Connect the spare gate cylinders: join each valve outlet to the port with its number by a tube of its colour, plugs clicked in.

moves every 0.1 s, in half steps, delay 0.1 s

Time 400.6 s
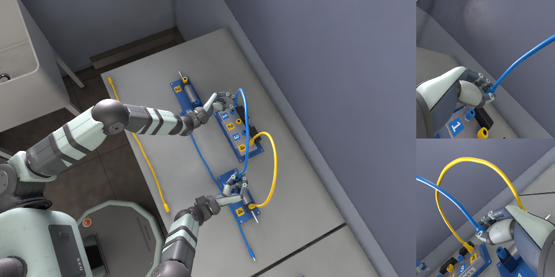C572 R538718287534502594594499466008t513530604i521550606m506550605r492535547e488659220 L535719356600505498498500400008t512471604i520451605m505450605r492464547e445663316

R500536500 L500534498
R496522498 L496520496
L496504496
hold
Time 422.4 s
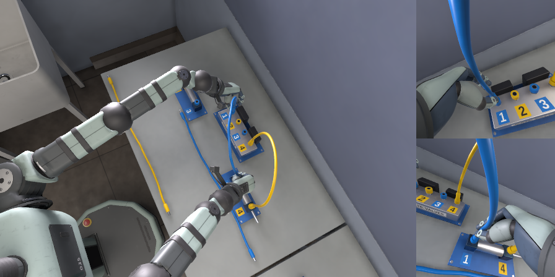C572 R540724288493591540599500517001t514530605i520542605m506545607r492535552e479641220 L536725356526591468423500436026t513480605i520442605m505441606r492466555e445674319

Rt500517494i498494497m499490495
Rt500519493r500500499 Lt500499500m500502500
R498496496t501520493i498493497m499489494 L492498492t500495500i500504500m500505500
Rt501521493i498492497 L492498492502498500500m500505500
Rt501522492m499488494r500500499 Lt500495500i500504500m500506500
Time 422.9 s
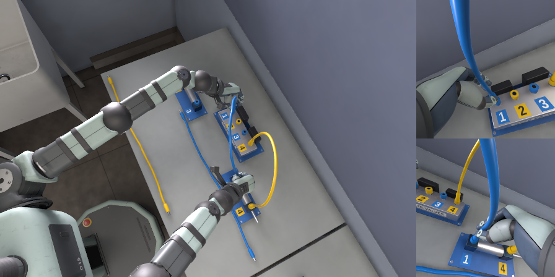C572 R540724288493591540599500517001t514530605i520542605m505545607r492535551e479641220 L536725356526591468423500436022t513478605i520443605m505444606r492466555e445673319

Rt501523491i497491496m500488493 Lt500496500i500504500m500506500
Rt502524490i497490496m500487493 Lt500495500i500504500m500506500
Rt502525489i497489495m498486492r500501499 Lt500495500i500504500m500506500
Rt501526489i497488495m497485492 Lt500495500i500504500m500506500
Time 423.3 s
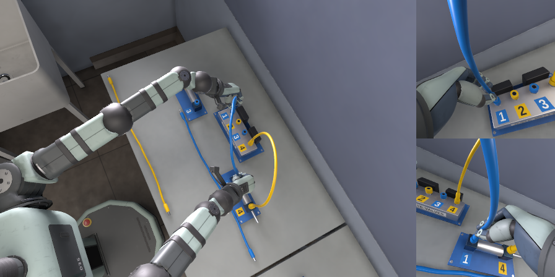C572 R540724288493591540599500517001t513530605i519542606m505545607r492535550e479641220 L536725356526591469423500436010t513473605i520448605m505451606r492466555e446671317

Rt502524491i497490496m500487493 Lt500495500i500504500m500506500
Rt500518494i499493497m498489495 Lt500495500i500505500m500506499
Rt499512496i501495498m498492496r500499501 Lt500493499i500505500m500508498
Rr500499502 Lt500497499i500505500m500503498
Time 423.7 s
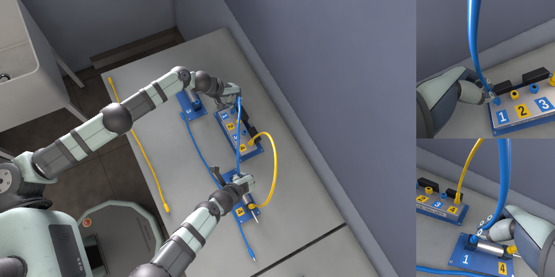C572 R540724287493591540599500517000t514530606i519542605m506545607r492536549e479641220 L536725356526591469423500436004t513470606i520453605m505454607r492466555e445671317

L494502494i500505500
Rr500500502 Li500506499
Li500506498
Lt500489497i498504498m500507497
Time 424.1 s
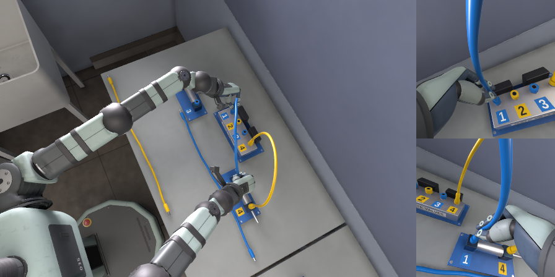C572 R540724287493591540599500517001t514530606i520541605m505545607r492535551e479641220 L536725356526591469423500436003t513471605i521457606m505454607r492466555e446671317

Lt500487496i498504498m500508496r500499498
Lr500500498
L494502494t500490497i498504499m499507497r500500498
L494506496
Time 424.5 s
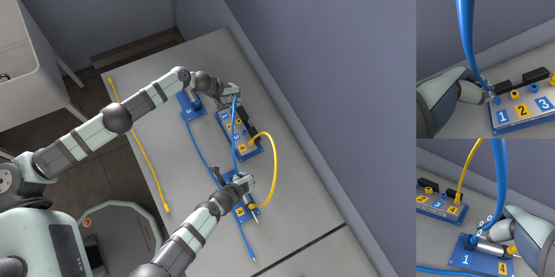C572 R540724287493591540599500517001t514530606i520541605m505545607r492535552e479641220 L536725356526591469423500436001t513469605i521458605m506454606r492466554e446671317

L494512496
L492518496
L492526496
L492534496
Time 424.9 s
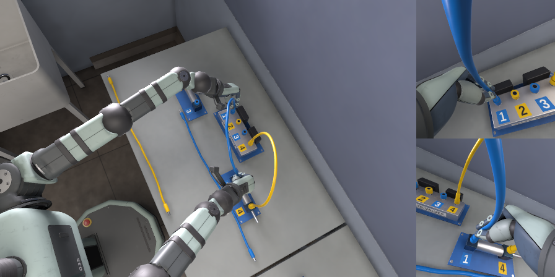C572 R540724287493591540599500517001t514530606i520541605m505545607r492535552e479641220 L536725356527591470423501436002t513470605i520458606m506454607r492466553e445672317

L492540496
L492544494
L492546494
hold
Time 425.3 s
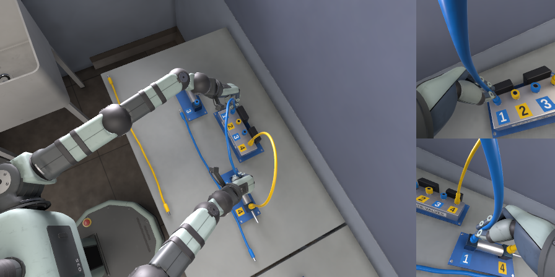C572 R539724287494591540599500517001t514530606i520541605m505545607r492535552e479642220 L536727356529591470423503436001t513470605i520458606m506454607r492466553e445673318

Lr500499499
Lt500489497
Lt500488496i499505498m499508496
L490536495t500487496m499509496
L488540497t501486496i499506498r500500499
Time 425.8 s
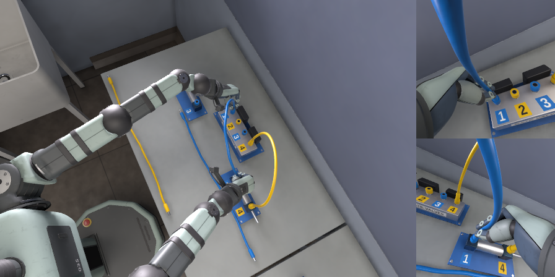C572 R539724287493591540599500517001t514530606i520541605m505545607r492535552e479642220 L536727356528591470423503436001t513469605i520458606m506453607r492465552e445674318

Lt500485495m499510495
L488540497t500484495i498507497m499511495
Lt500483494i497508497r500500499
Lt500483493m499512494
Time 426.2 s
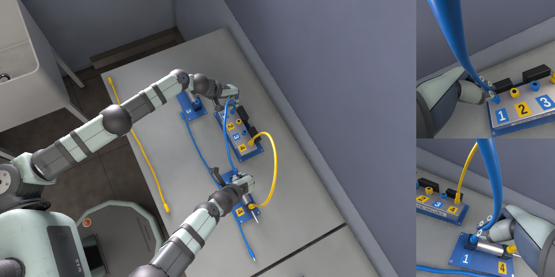C572 R539724287493591540599500517001t514530606i520541605m505545607r492535552e479642220 L536728356529591470423503436000t514468605i521457606m506452607r492465551e446674318

L492530496t500482493i496509496m499513494
L496514494t500481492i496510496m499514493r500500499
L498504492t501480492
L496498492t501479491i497511495m497515492
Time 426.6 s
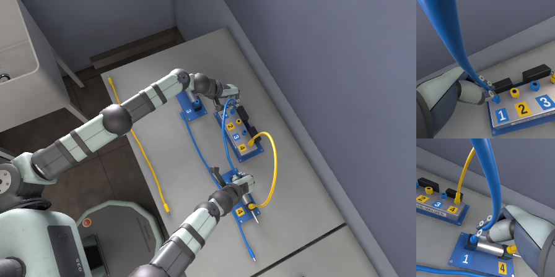C572 R540724287493591540599500517001t514530606i520541605m505545607r492535552e479642220 L536727356527591470424501436000t514467604i520457606m508453607r492465550e446673318

L496498492r499499499
Lt500485494i498508496m496512494
Rr500500499 Lt499491497i498505498m496509496
L496500494t499492497m497508496r500501501
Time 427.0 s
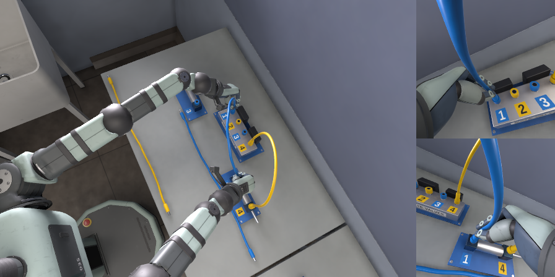C572 R540724287493591540599500517001t514530606i520541605m505545607r492535552e479641220 L536727356526591469424501436000t514467604i521457606m507453607r491464549e446672317

Lt500492498r501501502
hold
Rr500500501 Lr500500502
hold
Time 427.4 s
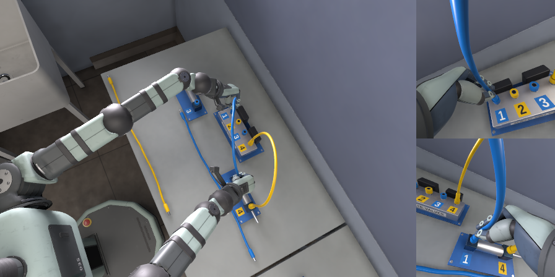C572 R540724287493591540599500517001t514530606i520541605m505545607r492535551e479641220 L536727356526591469423500436001t513468604i520456606m506453607r492465551e446672317

hold
Rt500513496 L494500494i499505498
R498498496t499507498i499502500m500498498r500499501 L494498494t500497499i500500499m499503498r500501501
R499494490t499497499i500511501m501507498r500499503 L490494499t500506500i500492500m499495498r500501503
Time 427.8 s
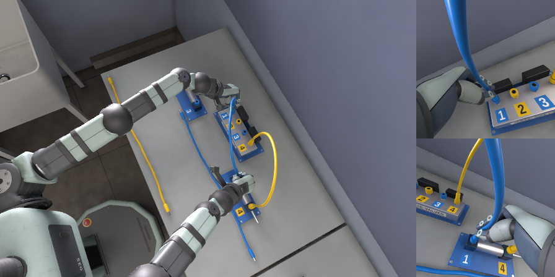C572 R540724287493591540599500517001t514530606i520541605m505545607r492535552e479641220 L536726356526591469423500436001t513468605i521456606m506452607r491465552e446672317

R501490480t499492499i500511500m500513499r500499503 L484492505t500511500i500486500m500491498r500501503
R502484464t499490499i500514499m500512498 L471484516t499511500i500486500m500490499
R495482456i500512498 L461480518i499490499m500493500r500500501
R482486461t500496500i500507500m500503500 L458486502t500503500i499497500m500498500
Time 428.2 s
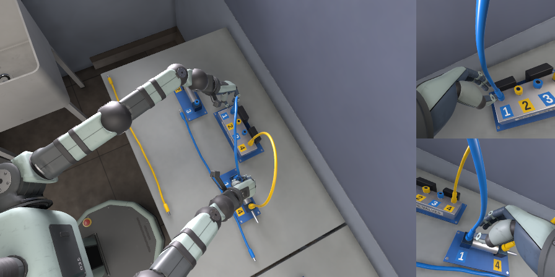C572 R540722283493591540599500517020t513523605i520554605m505557605r492534555e479639217 L532725359526591469424500435022t513478605i521443606m505443605r491466555e445668317

R466496470t500499500i500502500 L457494483
R450500473 L450498471i500501500
R436500468i500499500m500499500 L436500466e513452447
R426498464 L424498461e511456447
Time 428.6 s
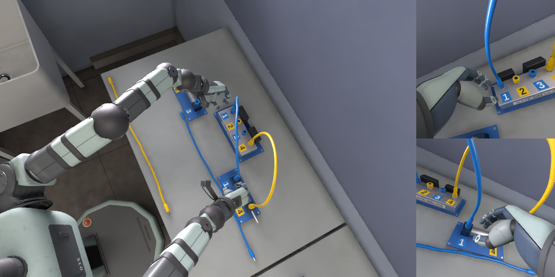C572 R531721276493591540599500517025t513521604i520558605m505558606r492534555e476632213 L522724356527591469424501436025t513479605i520442605m505442605r491466555e447657310

R422498461 L420498461
R420498461 L420500459
R428500464 L428502464
R455500477 L455500477
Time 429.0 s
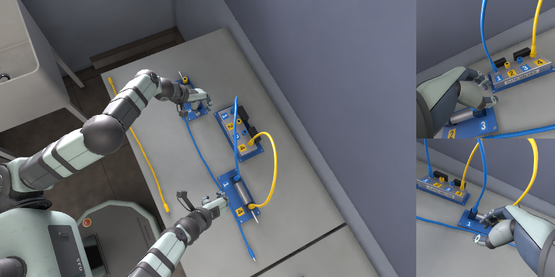C572 R515721269494591541599499517024t513521604i520558605m505558606r492534555e468624210 L505723348527591470424501435024t513479605i520442605m505442605r491466555e448646298

L483500491
hold
hold
hold
